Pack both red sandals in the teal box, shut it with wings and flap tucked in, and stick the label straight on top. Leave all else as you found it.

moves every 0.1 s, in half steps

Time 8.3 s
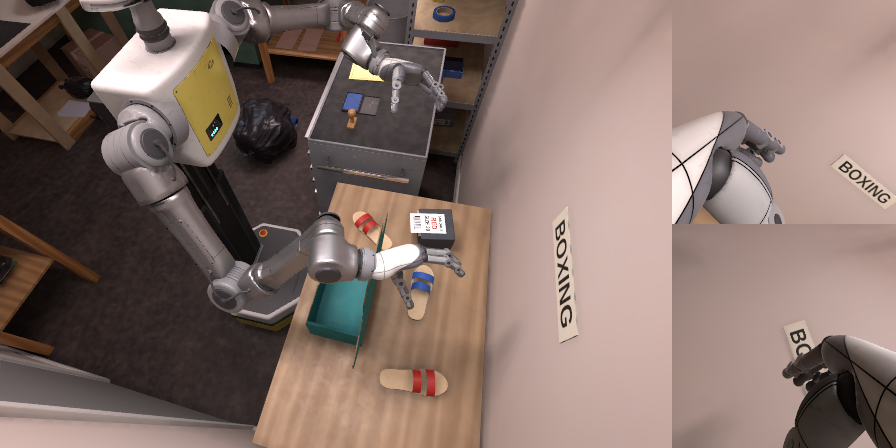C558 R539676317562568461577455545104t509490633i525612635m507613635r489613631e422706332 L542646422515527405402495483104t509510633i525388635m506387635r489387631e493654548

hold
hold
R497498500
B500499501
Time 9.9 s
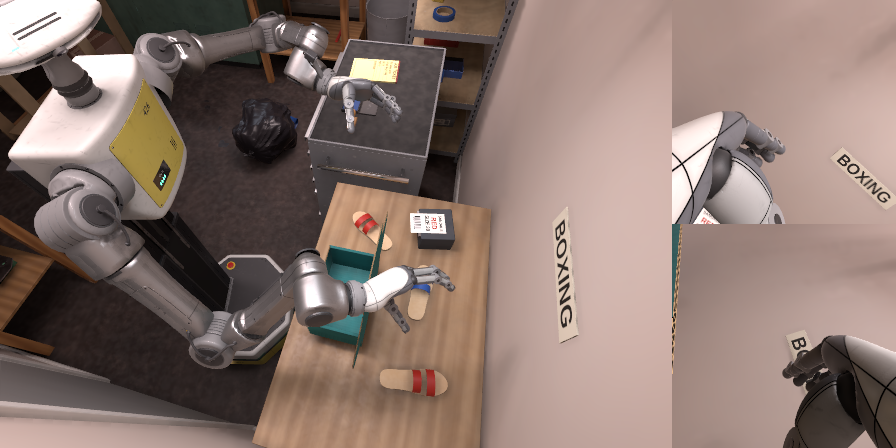C558 R533675306569568475566455561104t509490633i525612635m507613635r489613631e416706296 L512646410536527411408495462104t509510633i525388635m506387635r489387631e436654521

B478445533
B481451529
B483458525
B486467520
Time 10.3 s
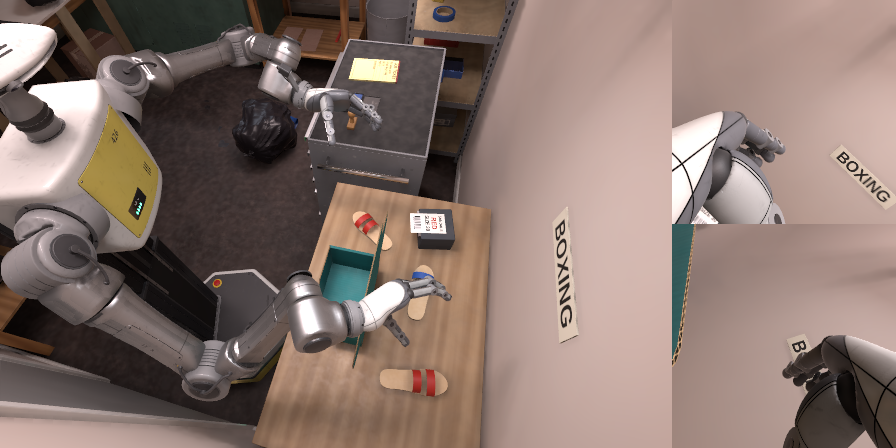C558 R531676301571568482560455566104t509490633i525612635m507613635r489613631e416706281 L501646402544527414411496454104t509510633i525388635m506387635r489387631e416654506

B489475515
B494485509
hold
hold
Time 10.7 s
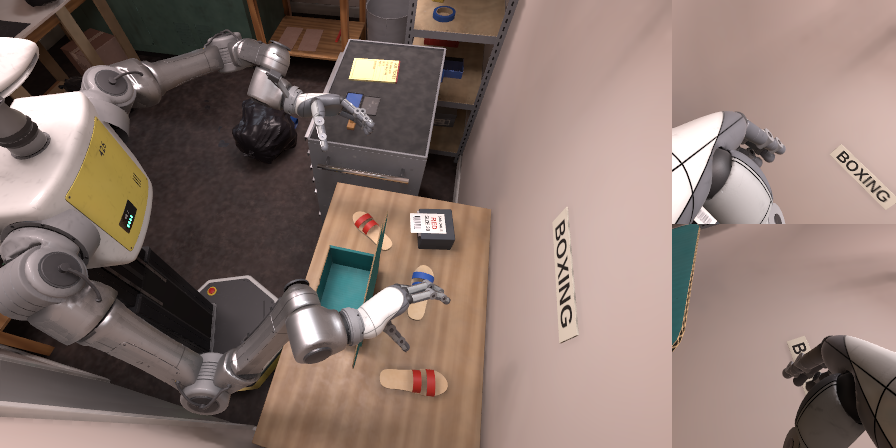C558 R530675299572568484558455568104t509490633i525612635m507613635r489613631e416706276 L498646399546527416413496451104t509510633i525388635m506387635r489387631e409654501

B500500500
L496500497496502502500
L487506477488506507500
L480518452468512517500
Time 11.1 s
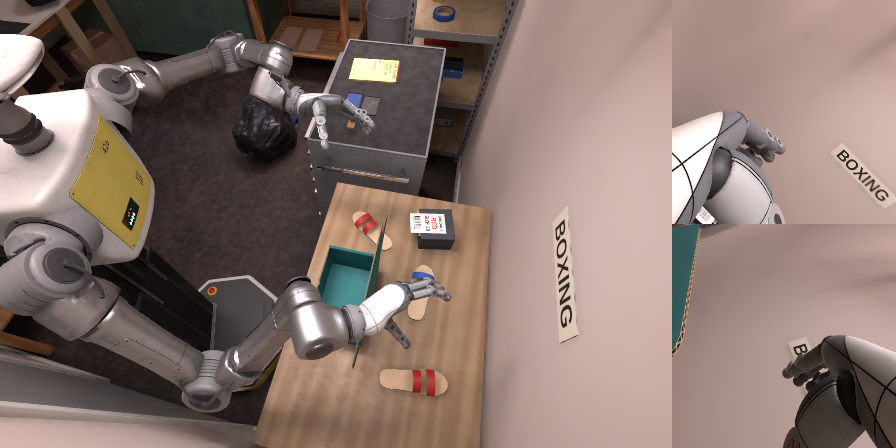C558 R531676300572568484558455568104t509490633i525612635m507613635r489613631e416706276 L498647400545526414413493452104t509510633i525388635m506387635r489387631e409656501

L477526433445520528500
L475526422421526539500
L478520423402526550500e497596449
L485508435382520559500e489608435
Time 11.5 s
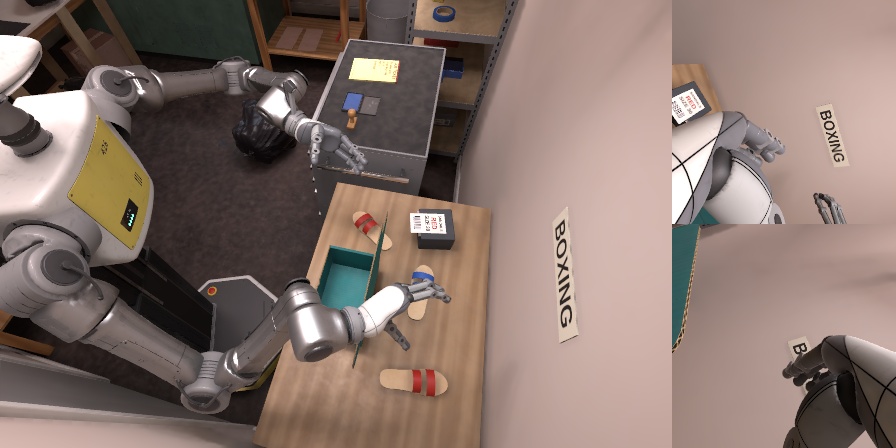C558 R531676300572568484558455568104t509490633i525612635m507613635r489613631e416706275 L492651382527483405416448486104t509510633i525388635m506387635r489387631e409673492

L503500464364512568500
L529512502352504575500
L556544544346490578500e449620400
L573594579346476581500e440612391
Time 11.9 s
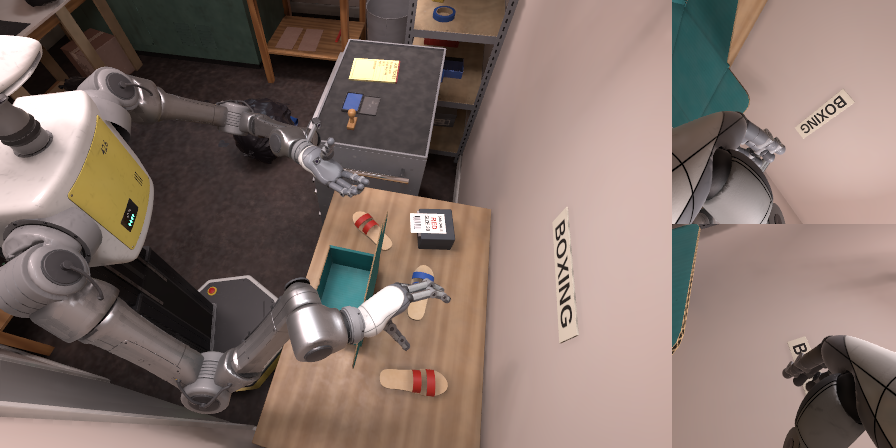C558 R531675300572568484558455568104t509490633i525612635m507613635r489613631e416706275 L500652384553425460452435559104t509510633i525388635m506387635r489387631e401700473

L571650596351464582500e433600386
L551696593366456581500e429586384
L520730578383452578500e429570388
L489732554402452570500e436552401
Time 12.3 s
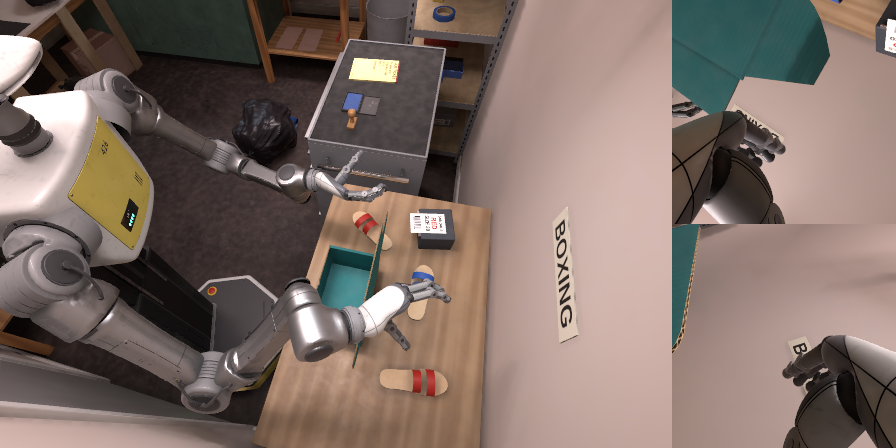C558 R531676300572568484558455568104t509490633i525612635m507613635r489613631e416706276 L513686404586463536456482588104t509510633i525388635m506387635r489387631e386718450

L467706532423456559500e449536416
L459660513444466547500e462522434
L465604503466478533500e479512457
L480550502484488516500e493504479
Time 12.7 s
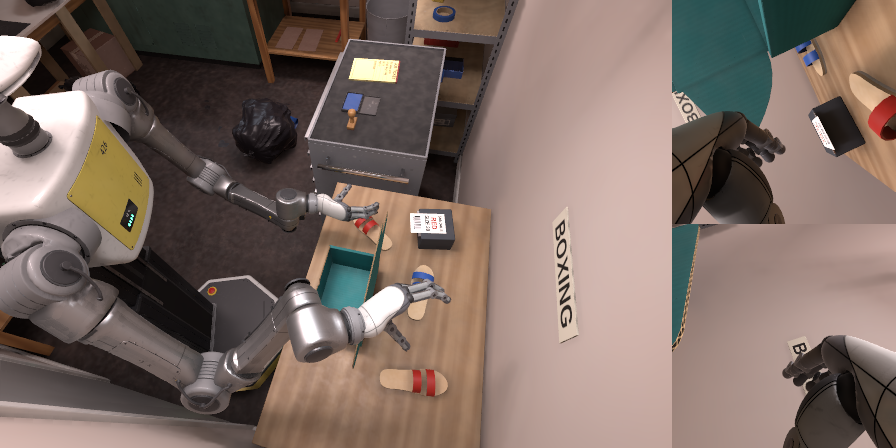C558 R531676299572568484558455568104t509490633i525612635m507613635r489613631e416706276 L506730411573525564434503575104t509510633i525388635m506387635r489387631e376724437

hold
hold
hold
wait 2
L496498502
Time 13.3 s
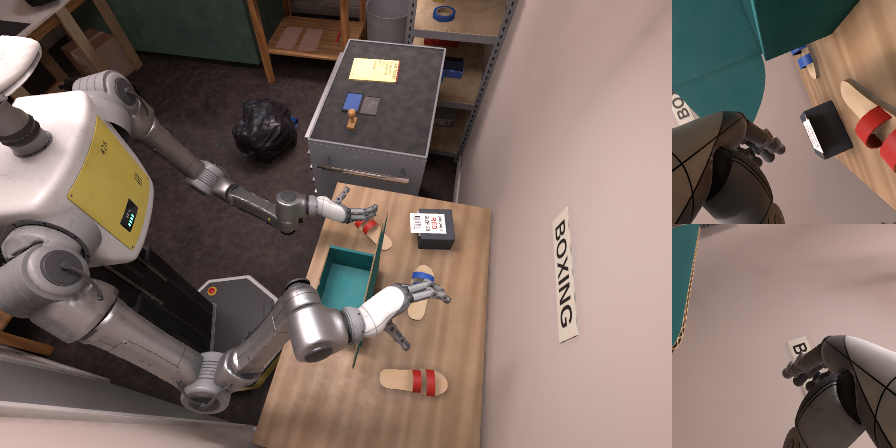C558 R531676300572568484558455568104t509490633i525612635m507613635r489613631e416706276 L505732411571527565432504573104t509510633i525388635m506387635r489387631e376724436

L495498503
hold
L496496502
hold
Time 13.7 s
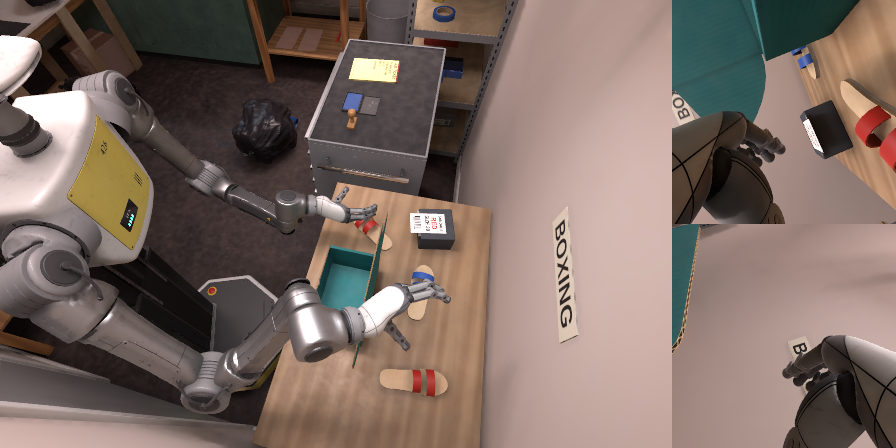C558 R531676300572568484558455568104t509490633i525612635m507613635r489613631e416706276 L505732411571527565432503573104t509510633i525388635m506387635r489387631e376724436

hold
R503506494505502504500t500502501i500498501m500498500r500498500 L497500499495500507500t500498501i500502501m500502500r500502500e512496505
R509518484510504510500t500503501m500499500r500496500 L498504496490498515500t500497501m500501500r500504500e522494511
R510538476517506518500t500514503i500492502m500495500 L503510496486498519500t500486503i500508502m500505500e534488520
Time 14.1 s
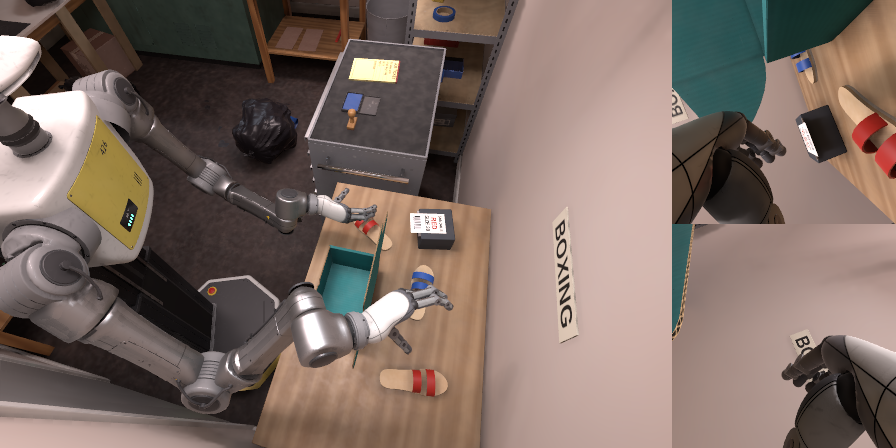C558 R532678298569571485561455565103t509492634i525610636m507612635r489611631e416706276 L504733411569533564432503573103t509508634i525390636m506389635r489389631e377723437

R510556472521508522500t500502500i500499500m500497500 L506514494481500524500t500498500i500501500m500503500e542482531
R514564472523510526500t500506501i500501500 L508514498477502529500t500494501i500499500e546478538
R520562471522512527500t499513501i500498500m500496500 L507516505475502530500t499487501i500502500m500504500e543478533
R529554475521512525500t500496499i500505498m500501500 L507516505474504528500t499504499i500495498m500499500
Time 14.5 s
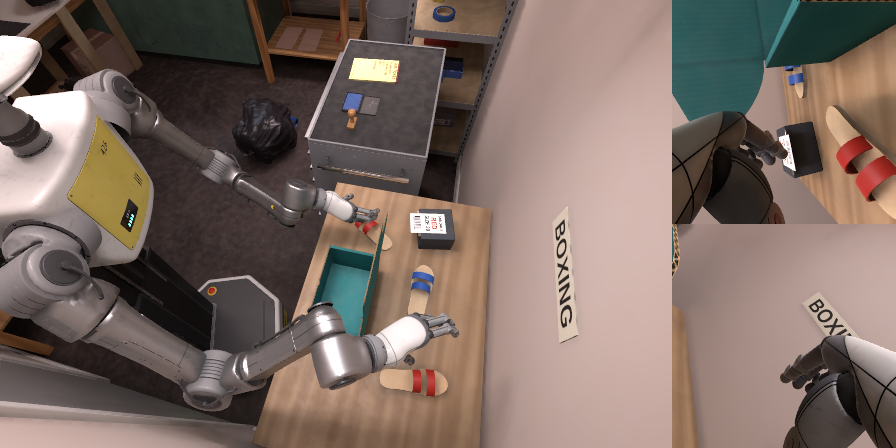C558 R536694291551586495575458551085t511504636i525604637m506607635r489609631e417705277 L506738410560558555432500573085t511496636i525396637m506393635r489391631e386719444

R536552478521514525500t499499499i500503499m500499500 L509516504476506527500t499501499i500497499m500501500
R532556483519514526500t498489498i500505498m500502500 L507518505476506527500t498511498m500498500
R523560487519514526500 L507516505473506526500
R515562490518516524500 L508514507473508526500
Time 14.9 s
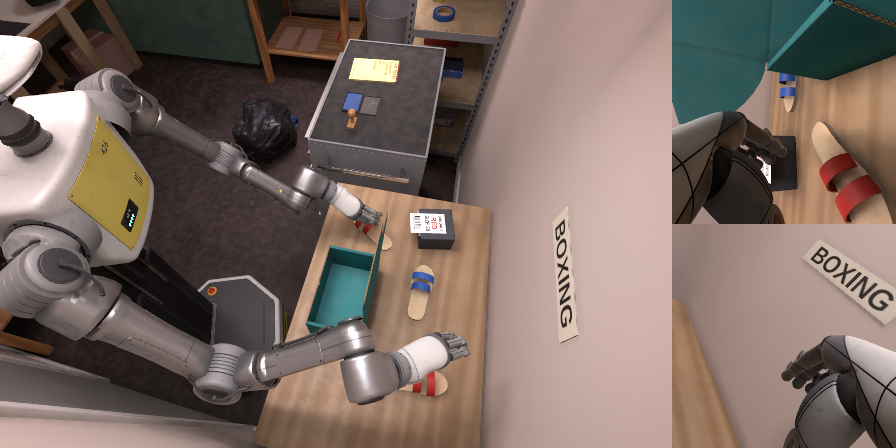C558 R542706287535594504586466539097t509495634i525608635m506608635r489609631e424702279 L508743410550576542435500576097t509505634i525391636m506392635r489391631e392715450

R510562490518518524500 L507514505475510525500
R508562489518518524500 L507514505476510522500
R506562490518518524500 L505514504479508521500
R504562491518520524500 L502506504486504512500
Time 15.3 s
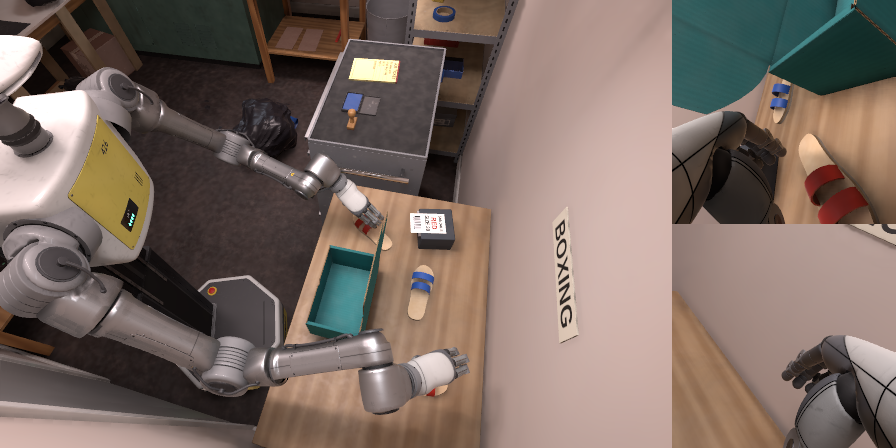C558 R543720285518597515595479523099t509493634i525608635m506608635r489609631e427700282 L509747410538589525440503580099t509507634i525391636m506392635r489391631e399710456

R504560491517520523500 L501500502492502507500
R501560490517520523500
R501558493517520523500
R501558493517522523500
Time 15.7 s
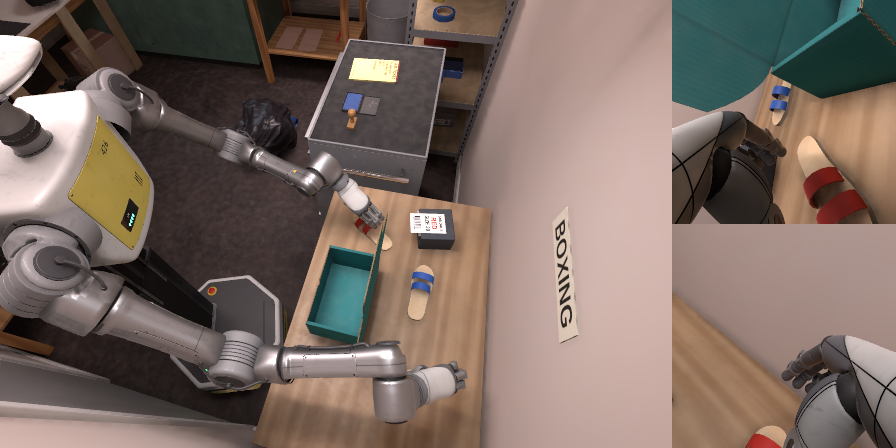C558 R544734284503596527600495506099t509493634i525608635m506609635r489609631e432696285 L510747410535591522441504581099t509507634i525391636m506392635r489391631e400709457

R501556493516522521500
R501544493513516516500
R500528496510512510500
R496512497
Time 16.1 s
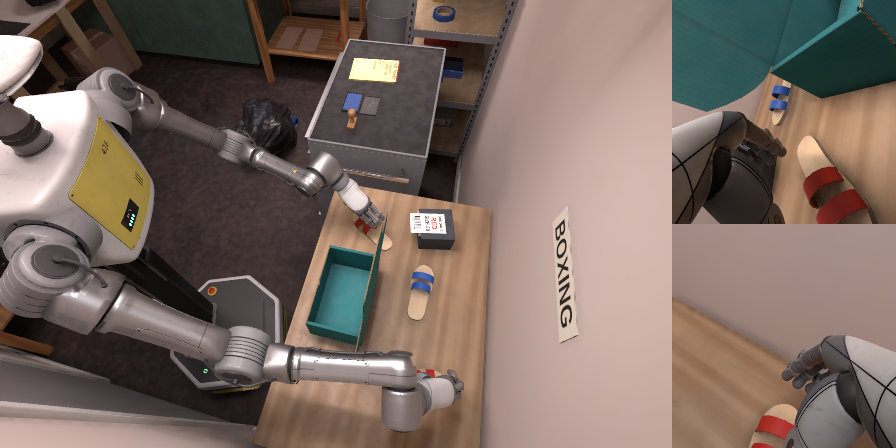C558 R544745282495593538599508493099t509493634i525608635m506609635r489609631e437692286 L510747410535591522441504581099t509507634i525391636m506392635r489391631e400709457

R496500502
L496498502
hold
hold
hold
